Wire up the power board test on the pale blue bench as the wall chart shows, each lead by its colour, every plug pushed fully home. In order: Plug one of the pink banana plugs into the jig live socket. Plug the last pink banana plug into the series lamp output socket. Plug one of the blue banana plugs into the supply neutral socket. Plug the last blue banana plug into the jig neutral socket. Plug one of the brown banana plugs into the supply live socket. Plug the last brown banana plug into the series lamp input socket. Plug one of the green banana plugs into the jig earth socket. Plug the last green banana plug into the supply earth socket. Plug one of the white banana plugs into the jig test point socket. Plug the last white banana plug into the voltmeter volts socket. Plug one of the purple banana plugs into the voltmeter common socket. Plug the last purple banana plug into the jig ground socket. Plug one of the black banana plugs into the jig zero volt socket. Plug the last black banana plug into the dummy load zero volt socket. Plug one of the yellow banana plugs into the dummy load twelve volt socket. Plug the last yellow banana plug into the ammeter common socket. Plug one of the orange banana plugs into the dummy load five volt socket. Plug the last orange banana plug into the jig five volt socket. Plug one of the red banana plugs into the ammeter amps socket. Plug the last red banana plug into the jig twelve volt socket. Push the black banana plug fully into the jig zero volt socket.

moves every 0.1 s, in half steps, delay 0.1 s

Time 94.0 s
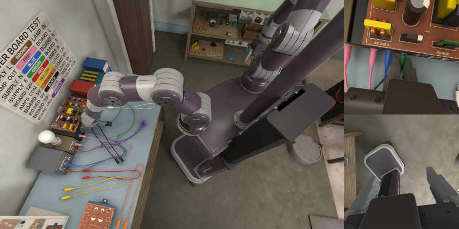C563 R621663422500600500597500524094e609549385 L389707334452587510520500598010e460602325

L491496502
L496496501
L497496500
hold
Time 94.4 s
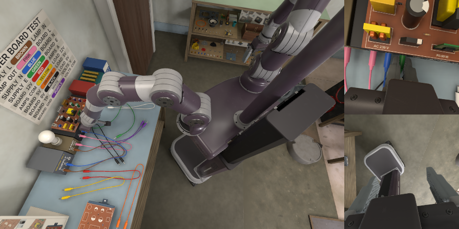C563 R621663422500600500597500524094e609549385 L389707334451587510520500598010e461602325

hold
L497498500501500502514
L500494500501500502508
L506482498
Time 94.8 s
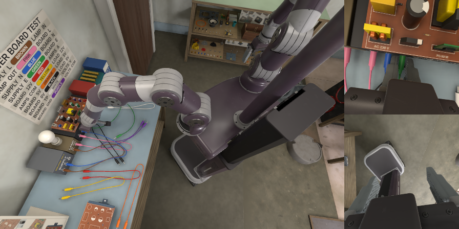C563 R621663422500600500597500524094e609549385 L389706334451587511520499598018e461602325

L515470496498498501500
L533460494498490501500
L554462491500480500500
L563476489500472500505
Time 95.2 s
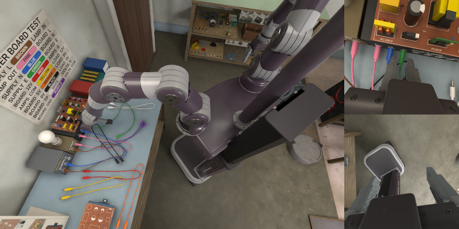C563 R621663422500600500597500524094e609549385 L397698332449586505509500600018e468595325

L566494486500468500503
L567502485500466497500
L567504485500466497500
L568504487499466498500
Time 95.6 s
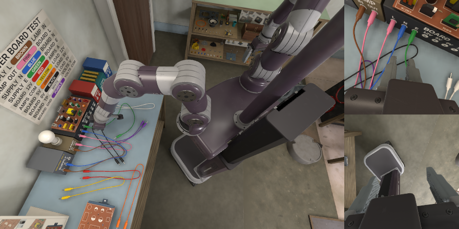C563 R621663422500600500597500524094e609549385 L411698329450586493484499599021e478591328

L568504487499466498500
L570508485499464498500
L570512485499466498504
Re500498500 L566516486499468498500e529504510
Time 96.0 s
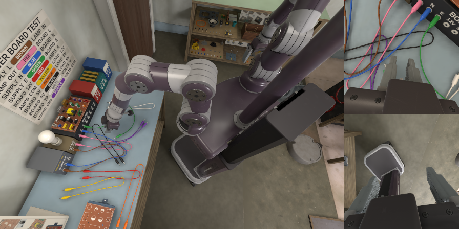C563 R621663422500600500597500524094e609549385 L425700327453586481462500593025e485590330

L555516489500472500497
L542514492500480500500
L529510495499488498500
L515506496499494498500
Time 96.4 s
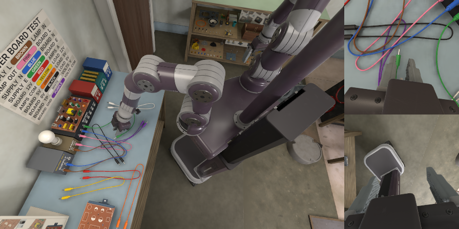C563 R621663422500600500597500524094e609549385 L434703325457586474448500586022e489591332

L506502498
hold
hold
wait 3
L500500503
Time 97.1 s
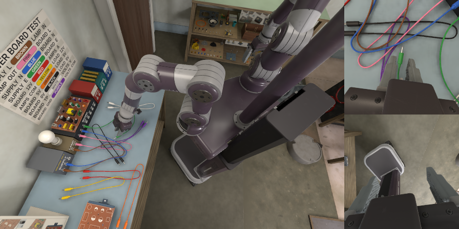C563 R621663422500600500597500524094e609549385 L435703325457586473448500585022e489591332

hold
L500498500
hold
hold
L495518497e483512501
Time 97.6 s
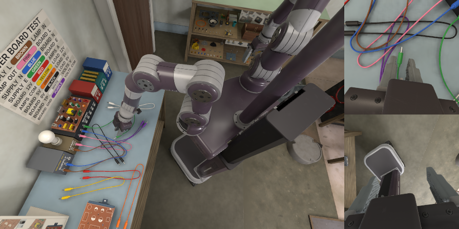C563 R621663422500600500597500524094e609549385 L434703325457586473448500585022e489591332

L489536493e470526504
Re499500496 L492544493e473536501
Re499498498 L495542497e481536502
L500530500
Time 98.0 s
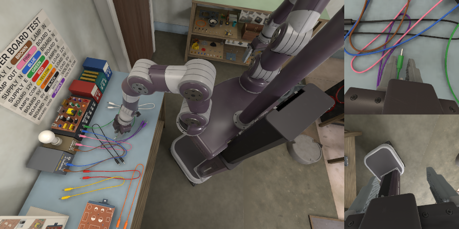C563 R621663422500600500597500524094e609549384 L432712324457587473447500585022e483598333

L503514500
L503504500
hold
hold
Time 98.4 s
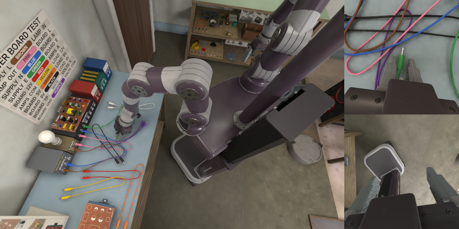C563 R621663422500600500597500524094e609549384 L433714324457586473447500585022e482600333

L500500500502500499477
hold
hold
hold
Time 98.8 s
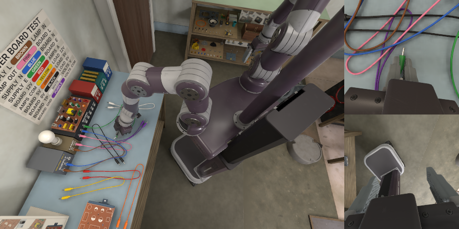C563 R621663422500600500597500524094e609549384 L433714324458587474447500585010e482600333

L499500498
L499496498
L500492500
L502492499
L502496499
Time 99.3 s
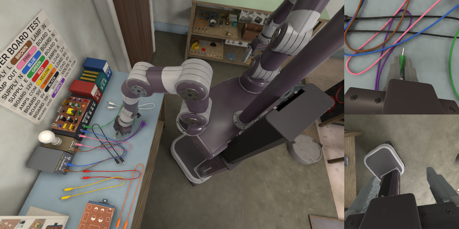C563 R621663422500600500597500524094e609549384 L433713324458587474448500585010e482599333

hold
hold
L505482503
L512464506
L517442502500504500500
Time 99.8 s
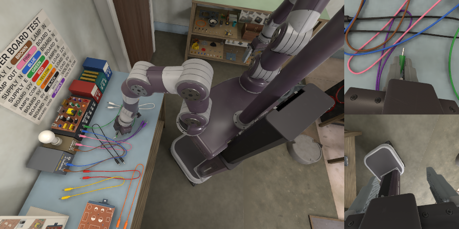C563 R621663422500600500597500524094e609549384 L434709325457587474448499585010e484595333

L518422496500510500500
L514408489500516500500
L508406478497522500500
Re500498500 L493414462499528498500e529426462
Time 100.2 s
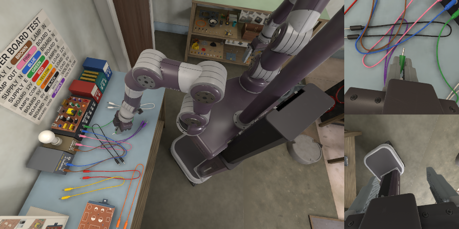C563 R621663422500600500597500524094e609549384 L436690323454586480459499591010e494579328

Re500500500 L475426449499530498500e514440456
L455452436499530498500e500472454
Re499500496 L438476429500532500500e494506454
Re499498498 L432490427498530501500e490532455
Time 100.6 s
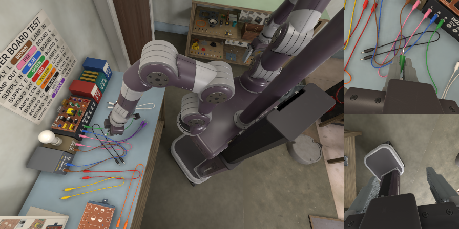C563 R621663422500600500597500524094e609549384 L427679309451587492482499598010e495572318

Re501496502 L431500429498528501500e482546458
Re501496502 L428512432498528501500e466554458
L424520440500526503500
L422534450500524503500
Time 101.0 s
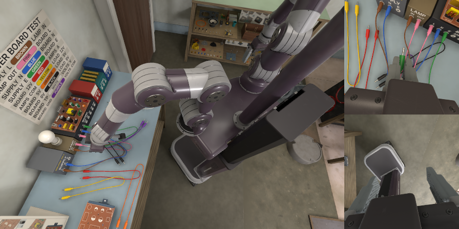C563 R621663422500600500597500524094e609549385 L413681296451587501501500600010e487583308

L423546461500520503500
L426560477500516503500
L430568489500514503500
L442566498500510503500
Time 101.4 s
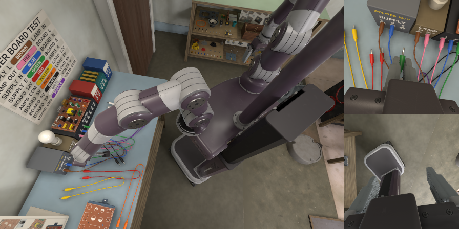C563 R621663422500600500597500524094e609549385 L395695288452587509517499599010e473600301

L453560502
L468544505498502504500
L481528505
L491512505
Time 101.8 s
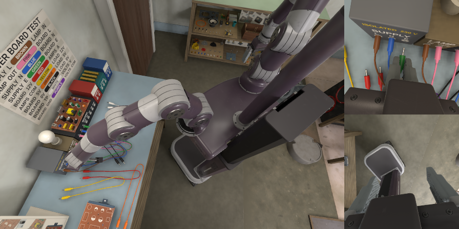C563 R621663422500600500597500524094e609549385 L387706288451587510520500598010e467612300

hold
hold
hold
hold
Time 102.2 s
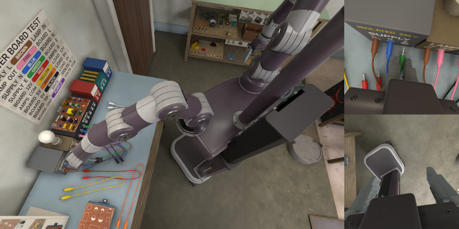C563 R621663422500600500597500524094e609549385 L387707289451587510520500598010e466613300

hold
hold
L502496503
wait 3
L500498500
L496498501
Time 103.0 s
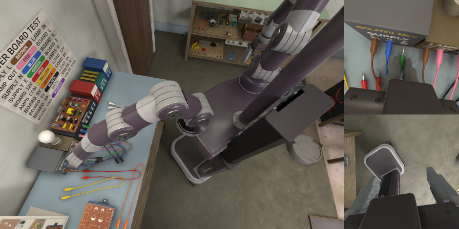C563 R621663422500600500597500524094e609549385 L387706289451587510520500598010e466613300

L492498503
L491498505
L490496503
L491498502
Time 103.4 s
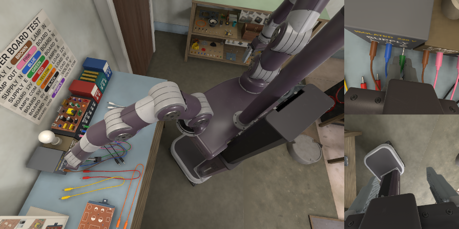C563 R621663422500600500597500524094e609549385 L384707289451587510520500598010e465613300

L490496503
L488496504
L488496504
L488496504
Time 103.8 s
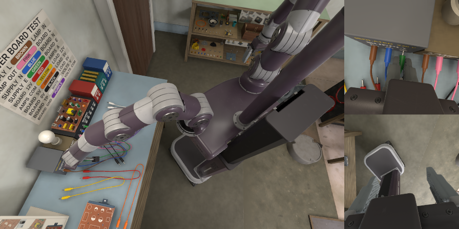C563 R621663422500600500597500524094e609549385 L382707290451587509519500598010e463614301

L488496504
L485496504
L481496505
hold
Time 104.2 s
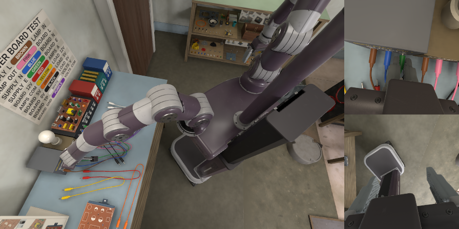C563 R621663422500600500597500524094e609549385 L381707290452587509520500598010e462615301

L492498503
L497496502
L498496501
hold
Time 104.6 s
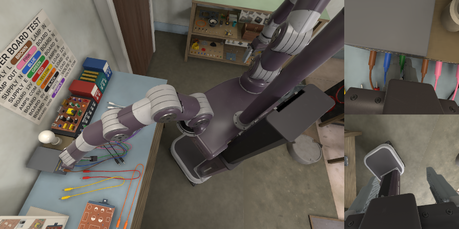C563 R621663422500600500597500524094e609549385 L381707290451587509519500598010e462615301

hold
L500496503501500502515
L501494502501500502508
L507482499
